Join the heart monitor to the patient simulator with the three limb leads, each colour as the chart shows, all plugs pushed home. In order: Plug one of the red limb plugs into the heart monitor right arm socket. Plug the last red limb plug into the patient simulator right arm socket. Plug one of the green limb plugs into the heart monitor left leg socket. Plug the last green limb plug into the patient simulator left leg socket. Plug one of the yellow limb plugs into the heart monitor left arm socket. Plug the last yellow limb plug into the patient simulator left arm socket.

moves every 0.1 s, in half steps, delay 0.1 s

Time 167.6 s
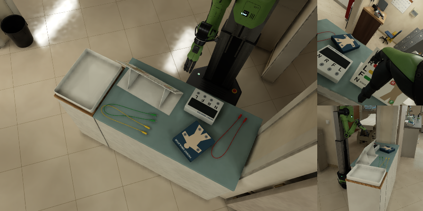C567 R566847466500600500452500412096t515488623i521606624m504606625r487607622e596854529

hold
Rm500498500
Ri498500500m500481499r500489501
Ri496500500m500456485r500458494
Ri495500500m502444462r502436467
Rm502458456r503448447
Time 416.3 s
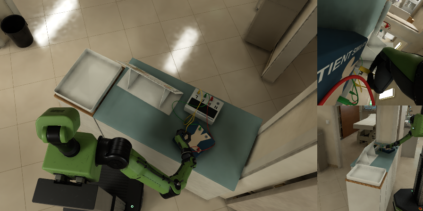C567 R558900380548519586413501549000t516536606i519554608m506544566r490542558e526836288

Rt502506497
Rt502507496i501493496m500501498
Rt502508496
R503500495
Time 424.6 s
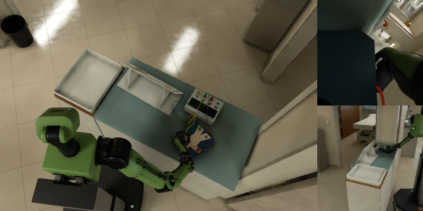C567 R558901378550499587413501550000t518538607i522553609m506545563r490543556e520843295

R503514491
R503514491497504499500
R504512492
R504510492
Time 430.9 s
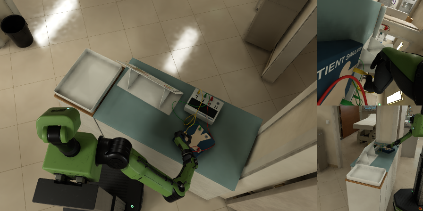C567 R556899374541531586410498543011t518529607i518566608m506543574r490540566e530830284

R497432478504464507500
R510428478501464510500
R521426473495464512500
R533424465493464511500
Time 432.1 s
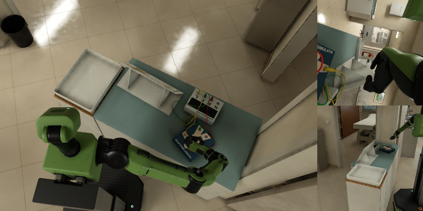C567 R562870361491539591401485497011t518529607i518565608m506543574r490540566e549803292

hold
hold
hold
hold
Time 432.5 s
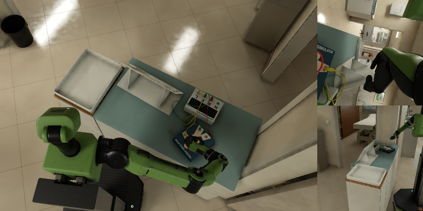C567 R562870361492539592401485497011t518529607i518565608m506543574r490540566e549803292

hold
hold
hold
hold
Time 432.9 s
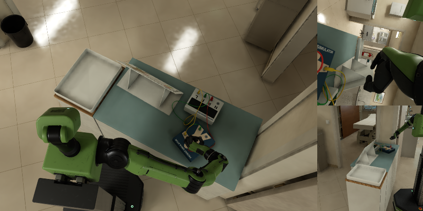C567 R562870361492539592401485497011t518529607i518565608m506543574r490540566e549803292

done
